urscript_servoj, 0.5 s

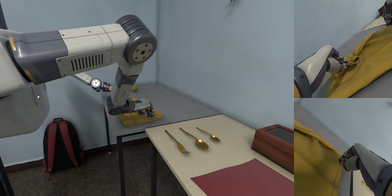R joints 104 -7 -138 104 -164 73 -41, 557 102 813, 52 15 -84, 81 22 54, 0, tips 14 43 123, 22 52 126, 4 50 125, -13 51 122, -28 53 109. L joints 45 90 -79 113 -70 -14 151, 521 387 823, 54 -18 -82, -79 24 -57, 0, tips 15 -39 125, 23 -51 126, 4 -51 126, -13 -47 122, -27 -49 109. Torso joints 599. Camera 265 -571 1142, 37 88 -31, 92 -39 0
servoj([1.8126, -0.1250, -2.4018, 1.8114, -2.8683, 1.2674, -0.7170]) # right
rq_move(255) # right
set_thumb([0.014, 0.043, 0.123]) # right
set_index([0.022, 0.052, 0.126]) # right
set_middle([0.004, 0.050, 0.125]) # right
set_ring([-0.013, 0.051, 0.122]) # right
set_little([-0.028, 0.053, 0.109]) # right
servoj([0.7900, 1.5790, -1.3703, 1.9689, -1.2259, -0.2491, 2.6291]) # left
rq_move(255) # left
set_thumb([0.015, -0.039, 0.125]) # left
set_index([0.023, -0.051, 0.126]) # left
set_middle([0.004, -0.051, 0.126]) # left
set_ring([-0.013, -0.047, 0.122]) # left
set_little([-0.027, -0.049, 0.109]) # left
set_torso([0.599])

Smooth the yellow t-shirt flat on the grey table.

servoj([1.8373, -0.1515, -2.4356, 1.8124, -2.8630, 1.2538, -0.6796]) # right
rq_move(254) # right
set_thumb([0.014, 0.046, 0.122]) # right
set_index([0.022, 0.050, 0.126]) # right
set_middle([0.004, 0.049, 0.124]) # right
servoj([0.7799, 1.5747, -1.3738, 1.9654, -1.2459, -0.2683, 2.6307]) # left
set_thumb([0.019, -0.073, 0.110]) # left
set_index([0.019, -0.031, 0.117]) # left
set_middle([0.005, -0.042, 0.121]) # left
set_torso([0.598])
